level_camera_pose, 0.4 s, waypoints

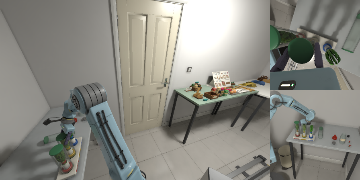R -452 495 379, -33 84 -43, -78 1 62, 68. Base. Camera 1541, 0 43 90, 100 0 0
R387624345467584457422501562068 B500500500

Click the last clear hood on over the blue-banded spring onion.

R388614352468586460424502564068
